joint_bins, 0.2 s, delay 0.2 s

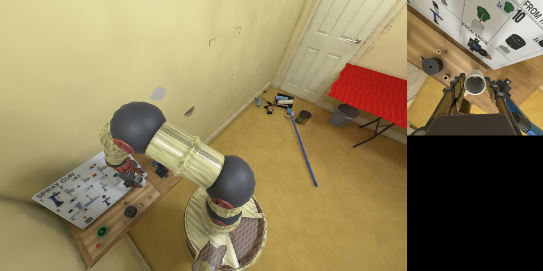R joints -16 3 52 91 0 33 -20, 500 132 116, 0 0 -100, 58 -81 0, 50. Torso joints 272. Base. Camera 23 135 954, 37 -47 -80, -78 -62 0

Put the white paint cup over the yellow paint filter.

129 121 125 132 129 133 99 78 128 128 128 128
